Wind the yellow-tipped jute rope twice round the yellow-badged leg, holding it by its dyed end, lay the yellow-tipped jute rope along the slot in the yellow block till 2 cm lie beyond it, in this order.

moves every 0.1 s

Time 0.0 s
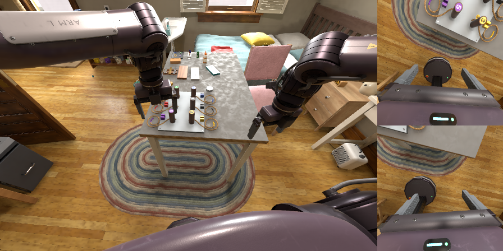C550 R570603326500600500597500523110e611510267 L471594343499600500597500524110e425514283

R499499498 L499499498
B501498496
B505493485
B510486471
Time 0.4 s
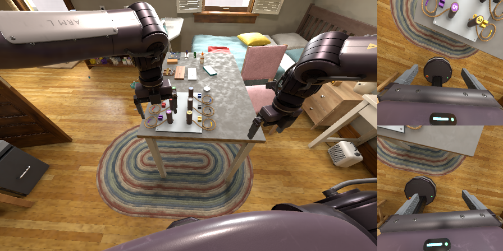C549 R570602326500600500597500523110e611510269 L471593343500600500597500524110e426514283

R503501501 B514480457
B517474446
B520470437
B521467431
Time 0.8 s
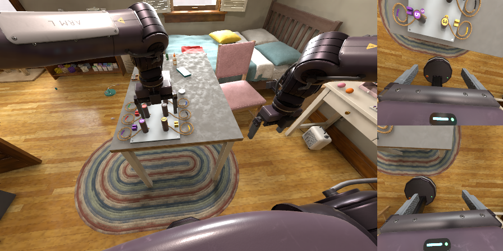C550 R570603326500600500597500523110e609510269 L471594343500600500597500524110e423514279

B522466428
B522466428
L499499498 B520468432
B518470438
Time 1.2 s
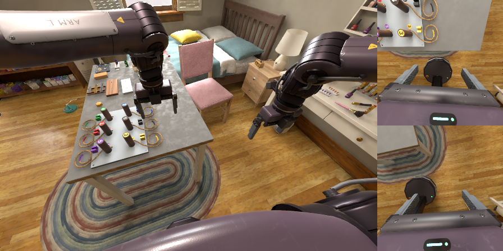C550 R570603325500600500597500523110e608510268 L471594342499600500597501524110e422514280

B516475448
B514481458
B511489471
B506496488
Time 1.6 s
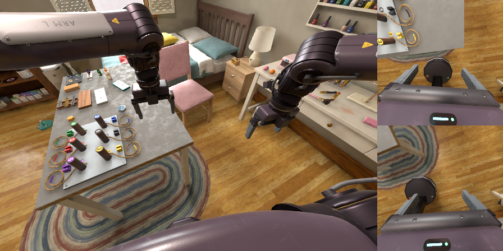C549 R565603327499600500597501523110e603509271 L467593344499600500597501524110e417514284

hold
hold
hold
hold
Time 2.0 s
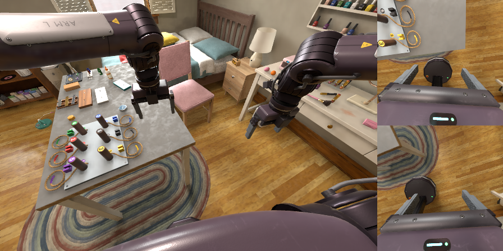C549 R567602327500600500597500523110e607509272 L468593344500600500597500524110e421515286

hold
hold
hold
hold
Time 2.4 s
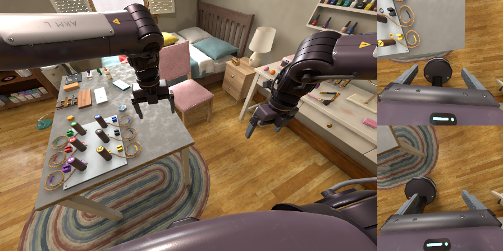C549 R566603327500600500597500523110e606509271 L467594344499600500597501524110e421515285

hold
R499501501 L483504502500497500460e501494497
L466507505500495500460e492494494
R497501501 L455510507500493499460e484500494
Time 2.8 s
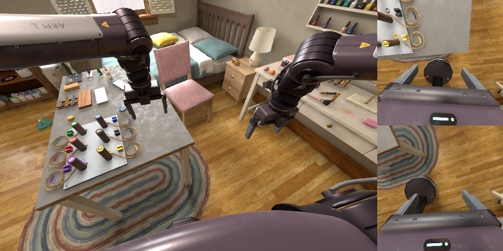C549 R566603327500600500597500523110e606509272 L458595345499600500596501529109e417513284

L451513507500492499500e482505496
L451518507500492500460e483508497
L455523507500492500460e485510499
L460529506500492500460e486514501
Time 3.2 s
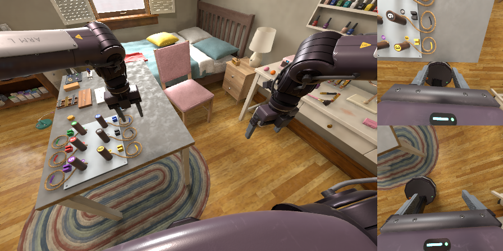C549 R567603327500600500597500523110e607509271 L441602348500600500592500539059e408517281

L464534505500492500465e486520503
L470540505500492500500
L475544504500492500500
L480547503500492500500
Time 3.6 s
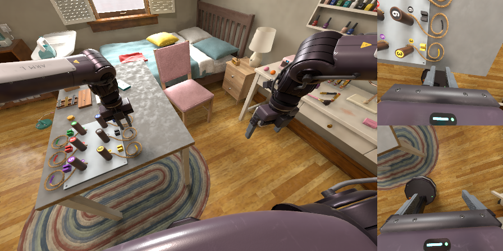C549 R567603327500600500597500523110e607509271 L426621349500600500586500551024e401528283

L485549503500492500500e495530507
L490550502501492500500e495536507
L493549502501493500500e497538506
L495544501500496500500e502530506
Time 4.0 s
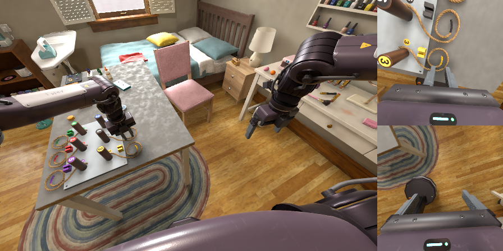C549 R567603327500600500597500523110e607509271 L422642350500600500580500560024e398544285

L497537501500498500500
L499521501
hold
L499502501
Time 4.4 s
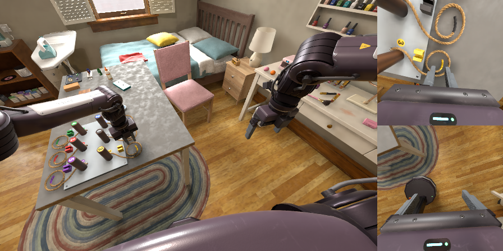C549 R567603327500600500597500523110e607509271 L422649350500600500579500561024e399550286

hold
hold
L499501501
hold
hold
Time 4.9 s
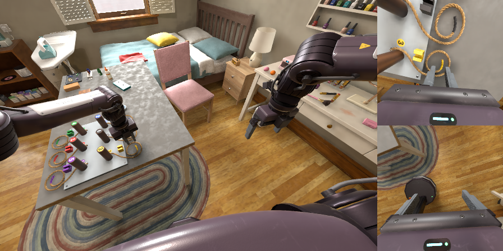C549 R567603327500600500597500523110e607509271 L422649350500600500579500561024e399550286

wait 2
L498502501
L498503502
L498504502
hold
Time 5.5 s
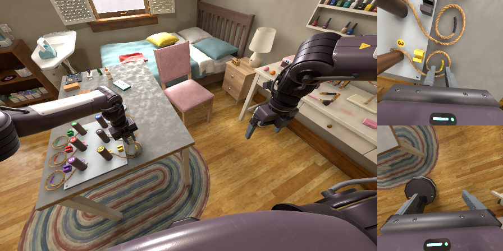C549 R567603327500600500597500523110e607509271 L422650350500600500579500561024e400550286

hold
hold
L502513499
L505524498500501500500e504518504
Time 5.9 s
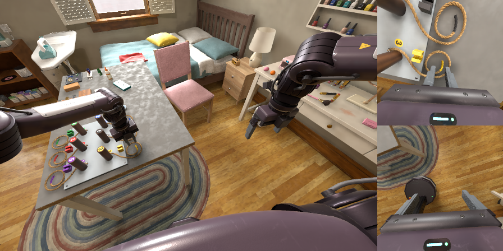C549 R567603327500600500597500523110e607509272 L423653350500600500579500561024e400551287

R498501502 L504527498
L501525500500501500500
L500521501
L499517500
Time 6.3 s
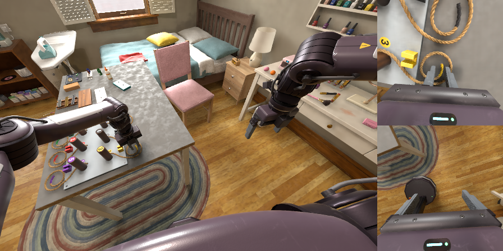C549 R567603327500600500597500523110e607509271 L424663349500600500580500560024e402559287

L498510500
hold
L499502501
hold
L499502501499500500476
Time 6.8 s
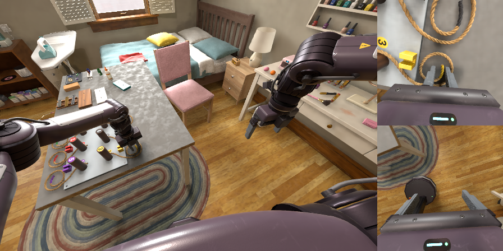C549 R567603327500600500597500523110e607509272 L424664349500600500580500560024e402560287

hold
hold
hold
hold
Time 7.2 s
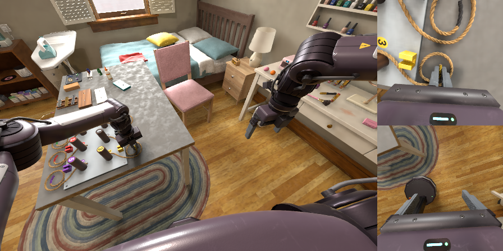C549 R567603327500600500597500523110e607509271 L424664349500600499580501560006e403560288

hold
L499499501
L499484501500503500500
L499465501500508499500
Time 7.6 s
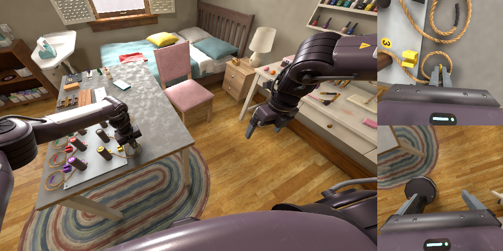C549 R567603327500600500597500523110e607509271 L424659349500600500582500557006e402558287

L498453501501512499500
L497450500501515500500e490464493
L496452499504517500500e487464488
L495455499508516499500
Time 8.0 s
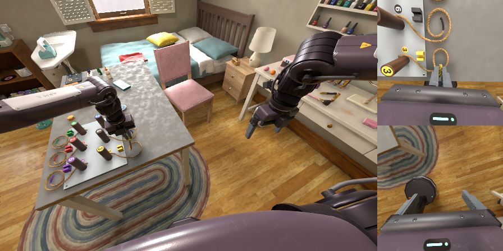C549 R567603327500600500597500523110e607509271 L423639349500600504592498539006e395544283

L494455499510515499500
L494455497510515499500
L494456495509515500500
L495456493509516500500e484478473
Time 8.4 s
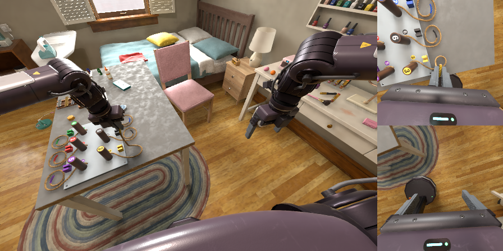C549 R567603327500600500597500523110e607509272 L421616347504598520599493513006e384535271

L495457488510515501500e484479469
L495458483510515502500
L492460479510515503500
L489461477510515503500
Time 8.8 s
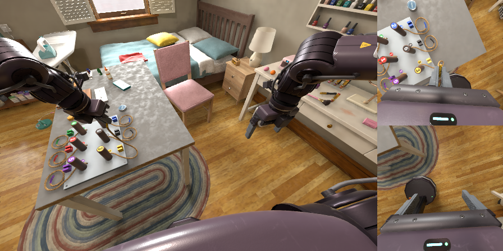C549 R567603327500600500597500523110e607509272 L419596338507594535599497489006e375529254

L484465472508515504500
L479470469507516505500
L469483468504516506500
L459495471502516507500
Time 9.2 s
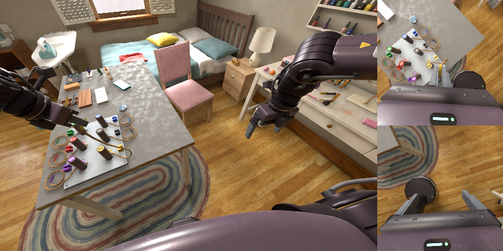C549 R567603327500600500597500523110e607509272 L410585326508591541595506468006e368533234

L454503478501515507500e493515466
L455506485500513506500
L472505493500508504500
L490503499500503502500
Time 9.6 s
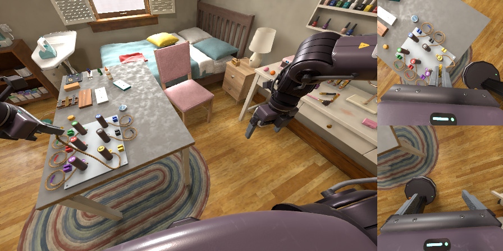C549 R567603328500600500597500523110e607509272 L394587318509591541586514451006e366540223

hold
hold
hold
hold
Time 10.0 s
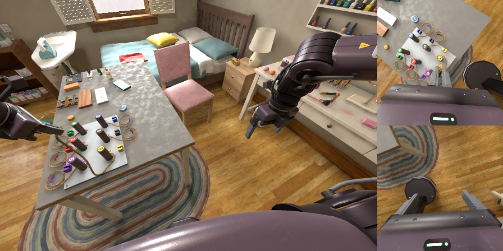C549 R567603327500600500597500523110e607509272 L394586318508591541586515451006e366540222

hold
L498502501
hold
hold
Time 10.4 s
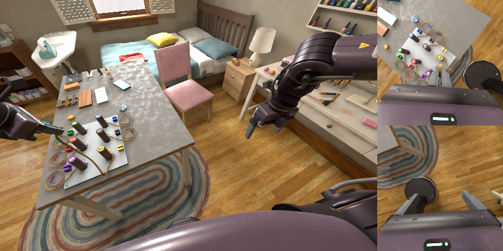C549 R567603327500600500597500523110e607509272 L394587318508591541586515451006e366540222

hold
hold
hold
hold
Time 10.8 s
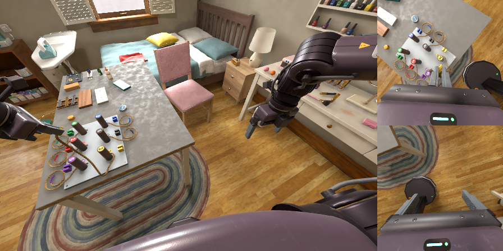C549 R567603327500600500597500523110e607509272 L394587318508591541586515451006e366540222

hold
hold
hold
hold
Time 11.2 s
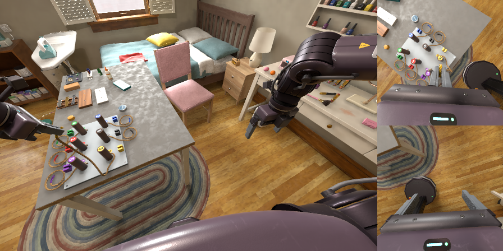C549 R567603327500600500597500523110e607509272 L394587318508591541586515451006e366540222

hold
hold
L483504511500504501500
L469507522499507503500
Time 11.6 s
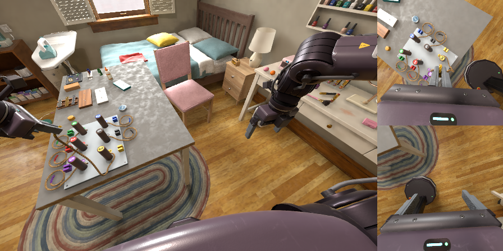C549 R567603328500600500597500523110e607509272 L391587320508591541584515449006e366540224

L467509533499509504500
L472510542500509505500
L482512548499510505500e511480541
L493514550498510505500e516479547
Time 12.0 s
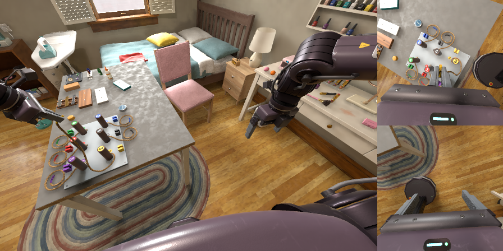C549 R567603328500600500597500523110e607509272 L380591336508592538575519437006e369533238

L508515547499510505500
L522517542498510505500
L534517533498510505500
L541518523498510504500
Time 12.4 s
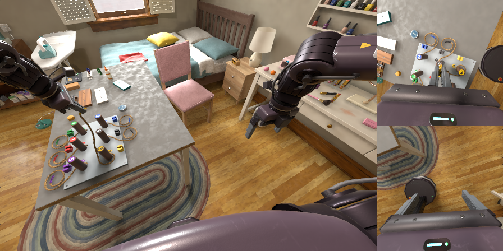C549 R567603327500600500597500523110e607509271 L391598355506594533561522424006e377529257

L545518511498511504500
L547519500497511504500
L544519487497509503500e507496508
L539519476497508502500e502496501
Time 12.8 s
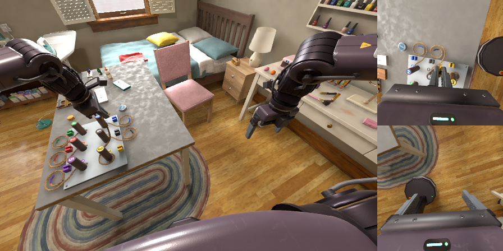C549 R567603327500600500597500523110e607509271 L409605354506596528549522416006e382529264

L530520466496505501500e497499495
L522521458495502501500
L510521454495500501500
L498521453496500500500
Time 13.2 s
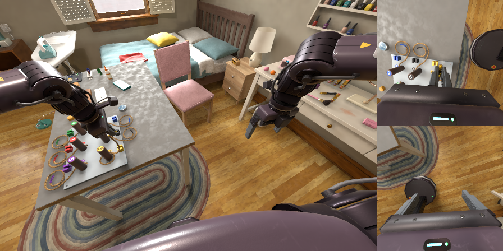C549 R567603327500600500597500523110e607509272 L419614334504597522545518412006e377531259

L485521456496500500500
L472520461495500501500
L461518472496500501500e488506473
L454516484496500500500
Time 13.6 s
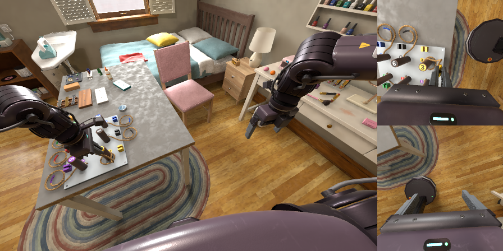C549 R567603327500600500597500523110e607509272 L409621320503598517545514412006e370536246

L451515497496500500500
L450515509497500501500
L454515521497500501500
L462515532497500501500
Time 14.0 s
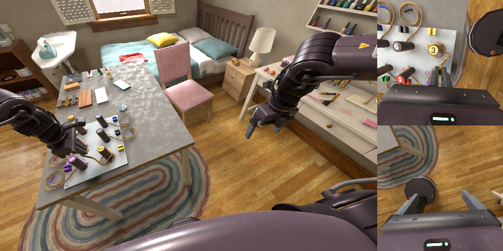C549 R567603328500600500597500523110e607509272 L386628324503599511545509411006e370539246

L475515541497500501500e518496542
L488515547498500501500e525498550
L504515548498500501500
L518515545498500501500
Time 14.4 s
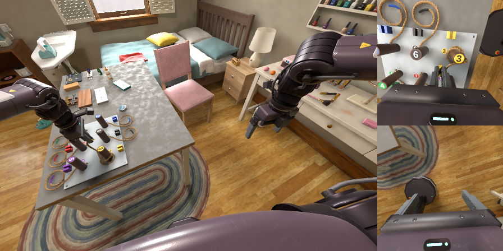C549 R567603327500600500597500523110e607509271 L384634343502600507544505411006e380540266

L531516535497500501500
L540518525497500501500
L545520515497500501500
L547521508496500501500
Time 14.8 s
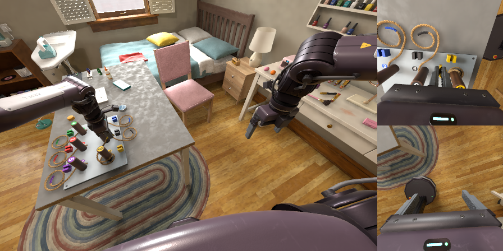C549 R567603327500600500597500523110e607509271 L399640352501600503544502410006e393545281

L547522504
L546523503499500500500e521508514
L545525506e526511515
L542526510e530514517
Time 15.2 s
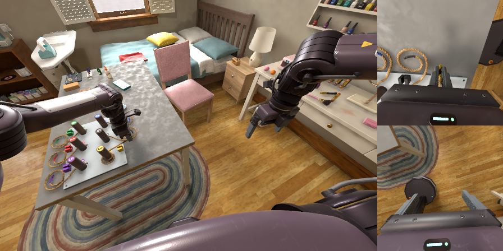C549 R567602327500600500597500523110e607509271 L420649354500600500544500410006e403550288

L534527512
L524527510
L513524508
L508520506
